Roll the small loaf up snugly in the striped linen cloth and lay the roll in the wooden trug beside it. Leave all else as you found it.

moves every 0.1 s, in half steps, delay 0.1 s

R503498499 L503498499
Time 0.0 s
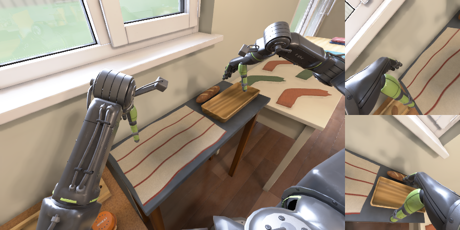C540 R561581402500600500456500590096t515488623i521606624m504606625r487607622l472604602e642565387 L463585344500600500543500410096t515512623i521394624m504394625r487393622l472396602e456579260

B501500505
B505499518
B510497536
B514496551
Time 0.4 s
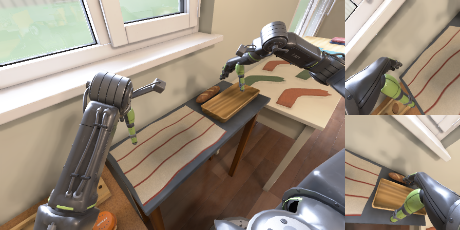C540 R557580402500600500453500588096t515488623i521606624m504606625r487607622l472604602e639565389 L461585340500600500547500411096t515512623i521394624m504394625r487393622l472396602e456579258

B517496560
B518495563
B517495561
B515496554
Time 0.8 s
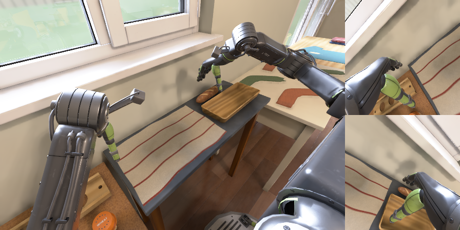C540 R532581402500600500438500578096t515488623i521606624m504606625r487607622l472604602e617565403 L449585324501600500562500421096t515512623i521394624m504394625r487393622l472396602e460579242

B511498541
L503496497 B507499524
hold
hold
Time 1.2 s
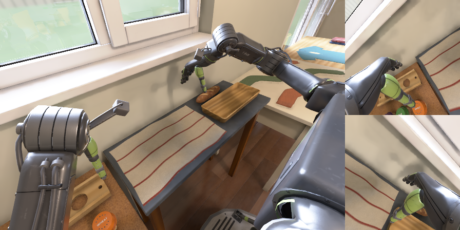C540 R518581399500600500430500571096t515488623i521606624m504606625r487607622l472604602e598565411 L443585313501600501570500429096t515512623i521394624m504394625r487393622l472396602e464579231

hold
hold
hold
hold
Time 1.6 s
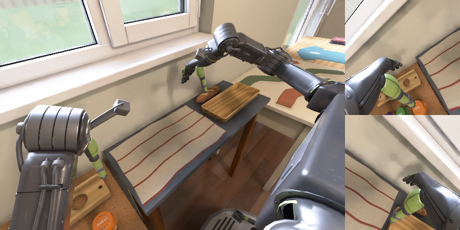C540 R518580399500600500430500571096t515488623i521606624m504606625r487607622l472604602e599565411 L444585313500600500570500428096t515512623i521394624m504394625r487393622l472396602e464579231

hold
hold
hold
R504490500e500492500 L503490499e499492502
R502474501e500478500 L502474501e499478502
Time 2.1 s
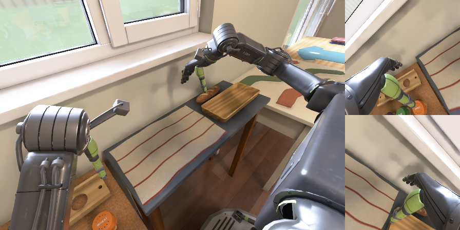C540 R518581399500600500430500571096t515488623i521606624m504606625r487607622l472604602e599565411 L444585313500600500570500428096t515512623i521394624m504394625r487393622l472396602e464579231

R502460501e498464499 L502458501e498464504
R503452499e498458499 L504452500e498460506
R504460500e498464499 L504460500e498468506
R504468500e500470500 L504466500e501472503
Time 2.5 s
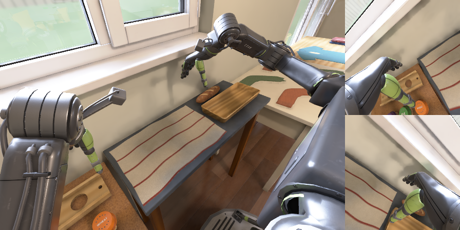C540 R518572399500600500430500571096t515488623i521606624m504606625r487607622l472604602e599556411 L444576313500600500570500428096t515512623i521394624m504394625r487393622l472396602e463570232

R503480499e502478501 L503480499e503474497
Le503486493
hold
R504500500
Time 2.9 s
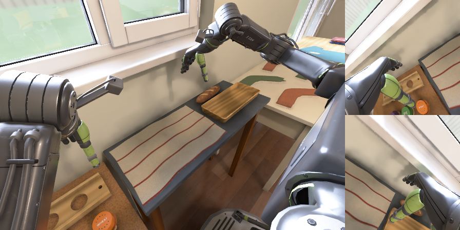C540 R518569399500600500430500571096t515488623i521606624m504606625r487607622l472604602e599553411 L443574313500600500570500428096t515512623i521394624m504394625r487393622l472396602e464567231

hold
hold
hold
R502502496497498501500
R500506489495496502500e502502501
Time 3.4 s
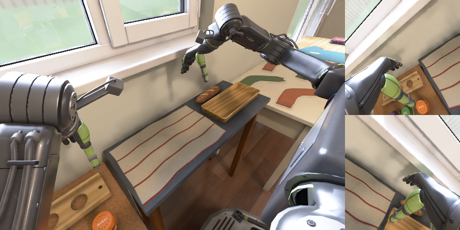C540 R518569399500600500430500571096t515488623i521606624m504606625r487607622l472604602e599553411 L443573313500600500570500428096t515512623i521394624m504394625r487393622l472396602e464567231

R499510482490494502500e508498501 Le500500500
R495514476486490503500e510498502
R496520468482488505500e510508502
R496518459477488508500e516502503
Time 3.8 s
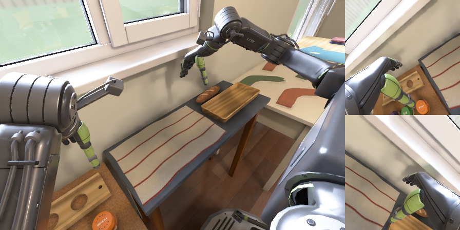C540 R517572395499600493426504568096t515488623i521606624m504606625r487607622l472604602e600554411 L444574313501600500570500428096t515512623i521394624m504394625r487393622l472396602e464567231

R497522451473486506500e518500503
R500522445467486505500e518506503
R501518437461488509500e523506503
R503516432455490509500e524510504
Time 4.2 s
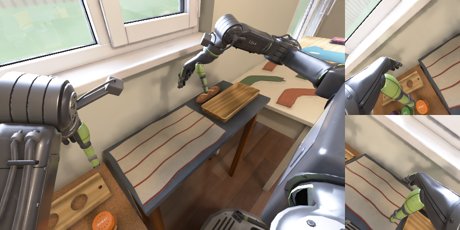C540 R516576384496596473420513558096t515488623i521606624m504606625r487607622l472604602e604554412 L443573313500600500570500428096t515512623i521394624m504394625r487393622l472396602e464567231

R508508427450492509500e527508503 Le500496500
R508496425443496510500e531506505
R508484427434502511500e533510504
R507464433426510509500e536508502
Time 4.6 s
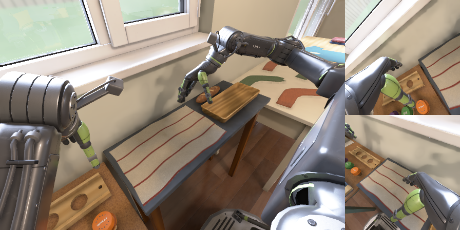C540 R516578367492579439415527545096t515488623i521606624m504606625r487607622l472604602e610556413 L443573313500600500570500428096t515512623i521394624m504394625r487393622l472396602e464566231

R507446444417518506500e538508503 Le498508510
R501424461410526502500e539506501
R497404486400534498500e541504500
R496390514393540495500e546506498 Le500496500
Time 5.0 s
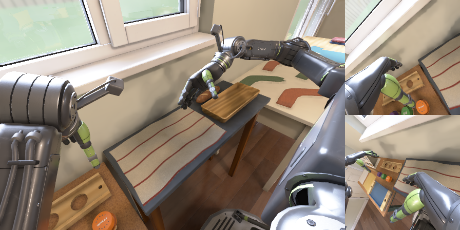C540 R516565353479529407418547533096t515488623i521606624m504606625r487607622l472604602e618557413 L444573313501600500570500428096t515512623i521394624m504394625r487393622l472396602e464567231

R496384544387544490500e545508496
R497386573379544487500e546506494 Le500496500
R503396599376542485500e544504493
R511412620371538486500e545508491
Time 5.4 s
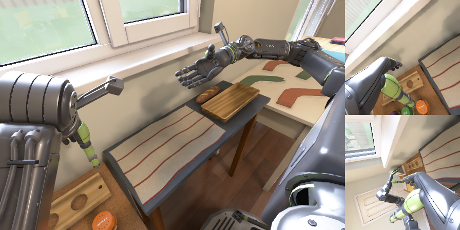C540 R513537362449454427429570505096t515488623i521606624m504606625r487607622l472604602e628558412 L444573313500600500570500428096t515512623i521394624m504394625r487393622l472396602e464567231

R521432633368536489500
R530458642365534490500
R540484639366532492500
R550510631369530496500
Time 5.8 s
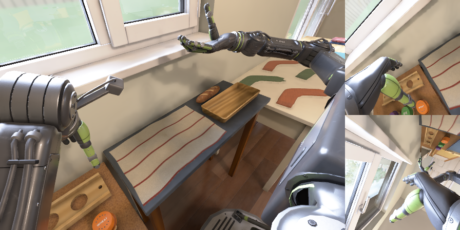C540 R518522399433429522430552451096t515488623i521606624m504606625r487607622l472604602e641558409 L444573313500600500570500428096t515512623i521394624m504394625r487393622l472396602e464567231

R558532617371530501500
R566552600375532503500
R569566582380534505500
R572574561386536507500
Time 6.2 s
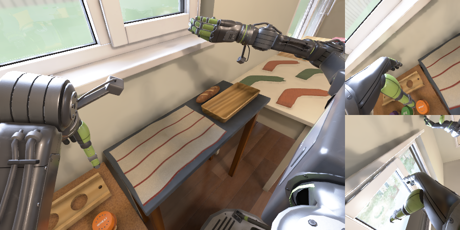C540 R531533426446484583417496445096t515488623i521606624m504606625r487607622l472604602e651558405 L444573313500600500570500428096t515512623i521394624m504394625r487393622l472396602e464567231

R575580539392538508500
R576580520399540507500
R575576504408540506500
R574572491415540505500
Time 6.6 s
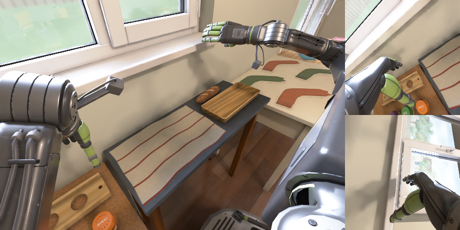C540 R548553434470551580408462490096t515488623i521606624m504606625r487607622l472604602e659557401 L444573313500600500570500428096t515512623i521394624m504394625r487393622l472396602e464567231

R570564480422540503500
R567556472429540502500
R562550468437538499500
R557542464444534498500
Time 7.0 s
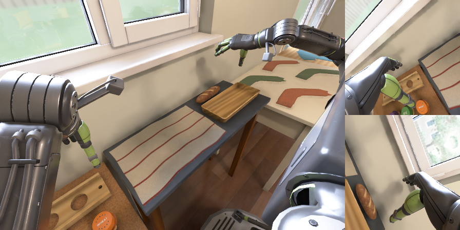C540 R564569428487588545414468539096t515488623i521606624m504606625r487607622l472604602e665556397 L444573313500600500570500428096t515512623i521394624m504394625r487393622l472396602e464567231

R551532463453530497500
R546526465461528494500
R539520469467524495500
R532514472474520495500
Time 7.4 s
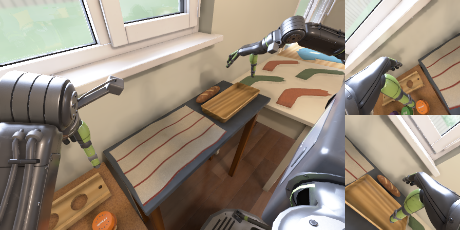C540 R574576420496598518424485563096t515488623i521606624m504606625r487607622l472604602e668555394 L444573313500600500570500428096t515512623i521394624m504394625r487393622l472396602e464567231

R525510478480516496500
R518506484486512496500
R513502490492508499500
R506500496
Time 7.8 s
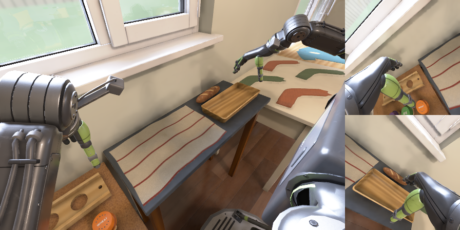C540 R580579414500600501433499574096t515488623i521606624m504606625r487607622l472604602e670554393 L444573313500600500570500428096t515512623i521394624m504394625r487393622l472396602e464567231

R501500498498500499500
hold
R501498498
Rt500502501i500498501m500498500r500498500l500498501 Lt500498501i500502501m500502500r500502500l500502501
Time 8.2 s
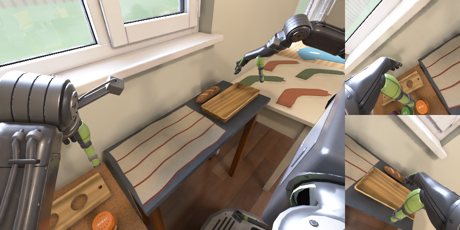C540 R580580414500600500433500574096t515488623i521606624m504606625r487607622l472604602e669555393 L444573313500600500570500428096t515512623i521394624m504394625r487393622l472396602e464567231

R496502505t500512501i500488501m500488500r500488500l500491505 L503500503500504500500t500489501i500512501m500512500r500512500l500509505
R487510514t500511501m500488500 L505504509500508500500t500489501r500512500l500508504
R475522528t500513500i500488500m500488500r500489500l501493503 L507510518500516500500t500487500i500512500m500512500r500512500l500507503
R460532542t500505501i500499500m500499500l501495502 L512516527500526500500t500488500i500511500m500512500r500512500l501511503
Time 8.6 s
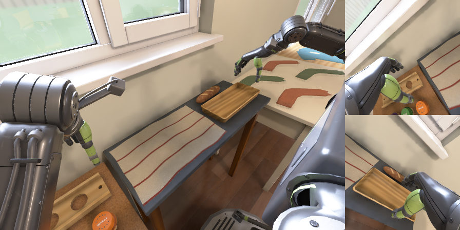C540 R578581416500600500433500575081t515499624i521594625m504595625r488596622l472596607e668555394 L444574314500600500567500425081t515502624i521406625m504405625r488404622l472404607e464567232

R451540553t500502500i500499500m500499500r500499500l500498501 L514520534500532500500t500487500i500512500m500512500r500512500l500513502
R446544559t500508500i500496500m500498500r500497500l499499500 L515522537500534500500t500486500i500512500m500512500r500512500l500512500
R443546560502500501500t501520499i500489500m500493500 L515520537500534500500t500488500i500511500m500512500r500512500
R443546560t500499500i500499500m500499500r500499500 L515520537502534501500t500490500i500510500m500511500r500511500l500507499
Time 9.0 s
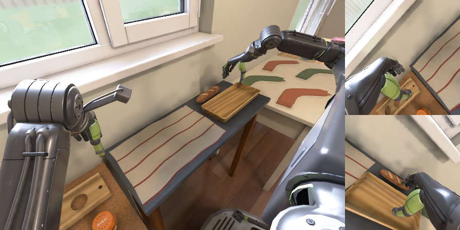C540 R565592430500600499433501574064t515510625i521587626m504591625r488591622l472591608e656561403 L447579323500600500544500410047t515484624i521422626m504421625r488421622l473421609e463571237

R446542559t500494500i500502500m500499500r500499500l501499501e445518526 L517522536502534501500t500496500i500503500m500502500r500506500l500503500
R446538559t499490500e444516524 L517522536500534500500t500502500i500502500m500501500r500501500
R448532556m500499500 L517520536500534500500t500497499i500503499m500502499r500501500l500501500
R452528551l500501500 L515520537500534500500t501484497i500510498m500507499
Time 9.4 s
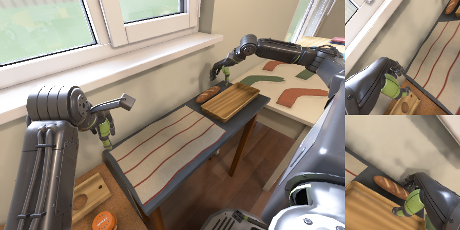C540 R553601444500600499433501574070t515505625i521589626m504590625r488590622l473590609e643565408 L451584332500600500519500402039t515481624i521427625m504426625r488426622l473425609e462575243

R463520541 L515522535501536498500t500499500i500501500m500501500
R475512526 L515520535502536501500t500492499i500504500m500502500r500501500
R488504512 L515520535502534501500t499506501i500496501m500499500
L517520536500534500500
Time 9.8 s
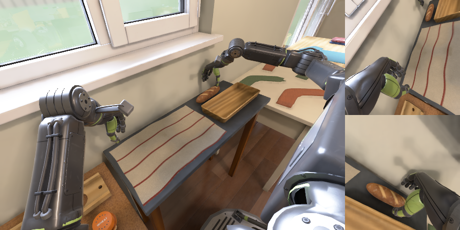C540 R547604450500600500433500574070t515505625i521589626m504590625r488590622l473591608e636567410 L454589339500600500495500400027t515473623i521432625m504429625r488428622l473426609e462577249

L517520536500534500500
L516520538500534500500
L515522535500532500500
L514520532502530501500
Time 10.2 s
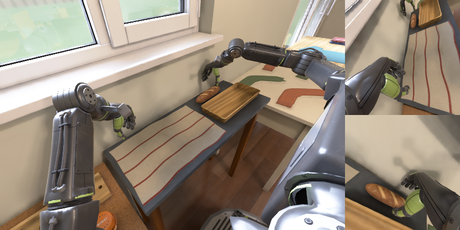C540 R547604451500600500433500574070t515505625i521589626m504590625r488590622l473591608e636568410 L458595349500600500466500406033t515477624i521429625m504429625r488428622l473426609e462580262

L509512524502524501500
L506508516500516500500
L506504507500510500500
hold
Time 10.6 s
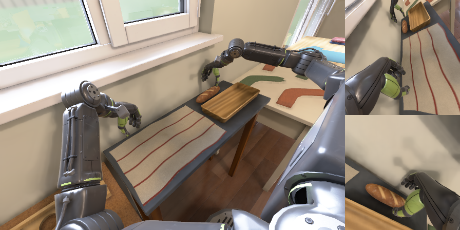C540 R547604451500600500433500574070t515505625i521589626m504590625r488590622l473591608e636568410 L459597353500600500453500411033t515477624i521429625m504429625r488428622l473426609e463580267

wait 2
L499498497
R501496498
R502494496
hold
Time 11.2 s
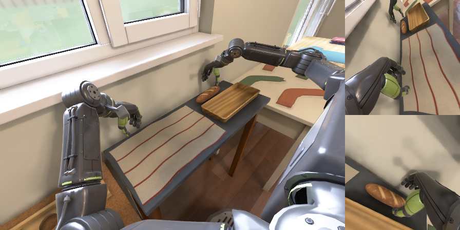C540 R547604451500600500433500574070t515505625i521589626m504590625r488590622l473591608e636568410 L459597353500600500453500412033t515477624i521429625m504429625r488428622l473426609e463581267

hold
hold
R500508500
R499518502
R497532501
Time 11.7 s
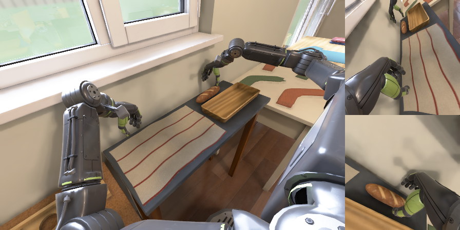C540 R547605451500600500433500574070t515505625i521589626m504590625r488590622l473591608e636568410 L459597353500600500453500412033t515477624i521429625m504429625r488428622l473426609e463580267

R497542501
R500546500
R503544497
R507536494
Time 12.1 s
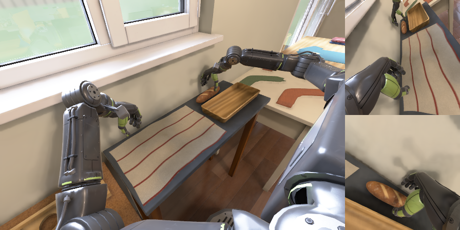C540 R546614451500600500433500574070t515505625i521589626m504590625r488590622l473591608e636571409 L459597353500600500453500412033t515477624i521429625m504429625r488428622l473426609e463580267

R508528492
R506522492
R502514494
R500504496501498498500
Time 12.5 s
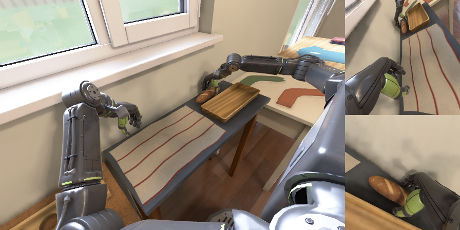C540 R547621451500600500433500575070t515505625i521589626m504590625r488590622l473591608e637573409 L459597353500600500453500412033t515477624i521429625m504429625r488428622l473426609e463580267

R499498497
R501496498500500500500
R501498498
hold
R501502498
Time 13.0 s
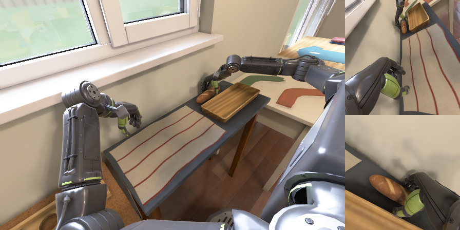C540 R547622450500600500433500574070t515505625i521589626m504590625r488590622l473591608e637573409 L459597353500600500453500412033t515477624i521429625m504429625r488428622l473426609e463580267

R501506498
R501508498
R501496498
hold
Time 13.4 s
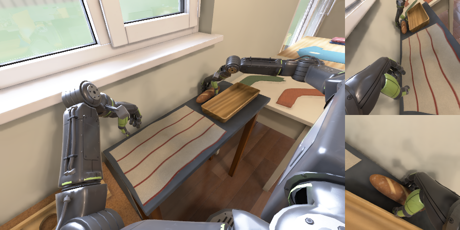C540 R547623451500600500433500574069t515505625i521589626m504590625r488590622l473591608e637574409 L459597353500600500453500412033t515477624i521429625m504429625r488428622l473426609e463580267

hold
hold
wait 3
R498498499
R497500503
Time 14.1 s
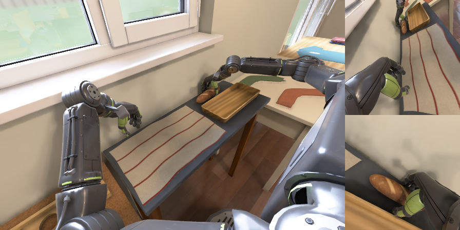C540 R547623451500600500433500574070t515505625i521589626m504590625r488590622l473591608e637574409 L459597353500600500453500412033t515477624i521429625m504429625r488428622l473426609e463580267

R495502502
R497504501
R498508499
R501510498
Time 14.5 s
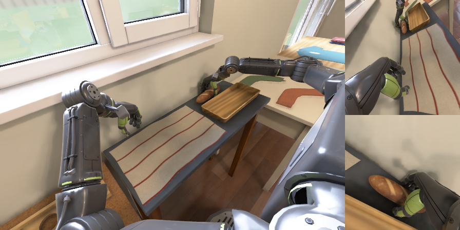C540 R546624451500600500433500574070t515505625i521589626m504590625r488590622l473591608e636575409 L459597353500600500453500412033t515477624i521429625m504429625r488428622l473426609e463580267

R501510498
R501508498
R501508498
R501508498
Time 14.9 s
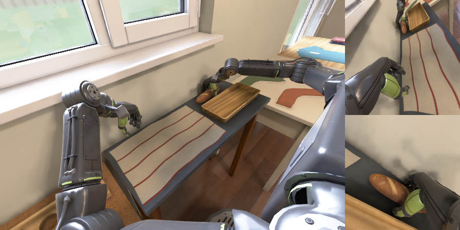C540 R546627452500600500433500574070t515505625i521589626m504590625r488590622l473591608e635575409 L459597353500600500453500412033t515477624i521429625m504429625r488428622l473426609e463580267

R501508498
R502496496
hold
hold
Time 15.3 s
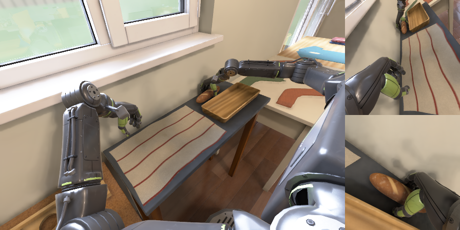C540 R546627451500600500433500574070t515505625i521589626m504590625r488590622l473591608e636576408 L459597353500600500453500412033t515477624i521429625m504429625r488428622l473426609e463581268

hold
hold
hold
R501494498t500511500i500489500m500488500r500488500l500488501
R501490498
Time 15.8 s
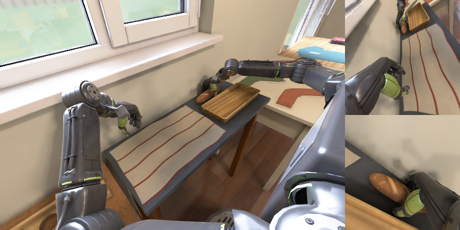C540 R546627451500600500433500574069t515505625i521589626m504589625r488590622l473591609e636576408 L459597353500600500453500412033t515477624i521429625m504429625r488428622l473426609e463580268

R501490498t500510500i500489500m500488500r500488500l500489500
Rt500497500i500488500m500495500r500504500l500491499
Rt500502500i500499500m500500499r500499500l500498500
Rt500507499m500501499
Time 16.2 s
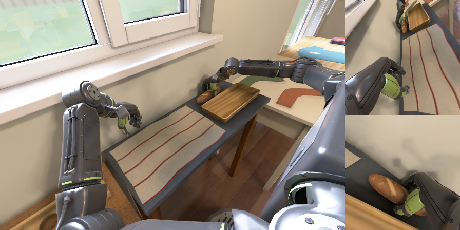C540 R546626451500600500433500574053t515508625i521576626m504577625r487582622l473575609e636575409 L459597353500600500453500412033t515477624i521429625m504429625r488428622l473426609e463580267

Rm500501499r500499500
R501496498t500508499i500498499m500497500r500499500l500499500
R499488497i500495500m500495500l500497500
R497478497
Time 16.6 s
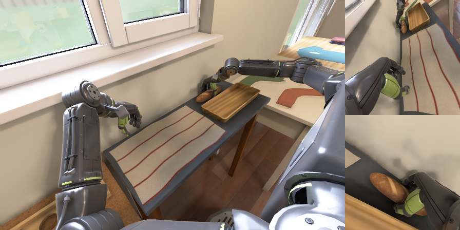C540 R546626451500600500433500574051t515513624i521579625m504579625r487580622l473576610e636575409 L459597353500600500453500412033t515477624i521429625m504429625r488428622l473426609e463580267

R496464494499496502500i500496500
R493454491499492502500r500499499l500501500
R487452484500488500500
R478456471500484500500
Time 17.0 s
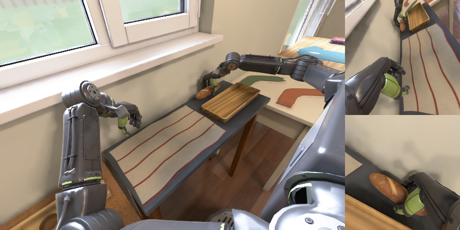C540 R545618450499600500430500571049t515513624i521577626m504577625r488579621l472575610e636573409 L459597353500600500453500412033t515477624i521429625m504429625r488428622l473426609e463580267

R463464456500476500500
R453472443500468500500
R450478435500466500500
R452482429500466500500t500507499i500496499m500496499l500501500
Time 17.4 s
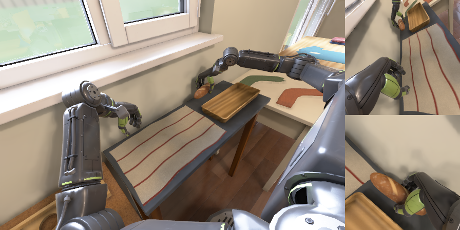C540 R536611440500600500417500556049t515514624i521577626m504577625r488578621l472576610e632572410 L459597353500600500453500412033t515477624i521429625m504429625r488428622l473426609e463580267

R461486424500464500500e479498504
R469488421500464500500
R478492419500464500500
R484496417499464502500
